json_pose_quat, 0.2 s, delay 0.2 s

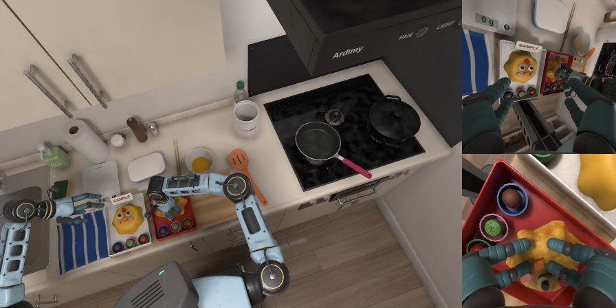R 452 66 926, -8 11 -99, 80 60 0, 19, tips 19 -18 109, 19 17 109, -19 18 109, -19 -18 109. L 482 298 1110, 9 -52 -85, 15 -83 53, 86, tips 19 51 131, 19 -51 131, -19 -51 131, -19 51 131. Base. Camera 60 -159 2061, 44 -9 -89, -30 -95 -5
{"right": {"position": [0.452, 0.066, 0.926], "rotation": [0.062, -0.448, -0.891, -0.032], "gripper": 0.019, "thumb": [0.019, -0.018, 0.109], "index": [0.019, 0.017, 0.109], "middle": [-0.019, 0.018, 0.109], "ring": [-0.019, -0.018, 0.109]}, "left": {"position": [0.482, 0.298, 1.110], "rotation": [0.275, 0.957, 0.086, 0.022], "gripper": 0.086, "thumb": [0.019, 0.051, 0.131], "index": [0.019, -0.051, 0.131], "middle": [-0.019, -0.051, 0.131], "ring": [-0.019, 0.051, 0.131]}, "base": [0.000, 0.000, 0.000]}

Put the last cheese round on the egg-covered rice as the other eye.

{"right": {"position": [0.452, 0.066, 0.935], "rotation": [0.062, -0.446, -0.892, -0.032], "gripper": 0.021, "index": [0.019, 0.019, 0.109], "middle": [-0.019, 0.019, 0.109], "ring": [-0.019, -0.019, 0.109]}, "left": {"gripper": 0.087, "thumb": [0.019, 0.052, 0.131], "index": [0.019, -0.052, 0.131]}}
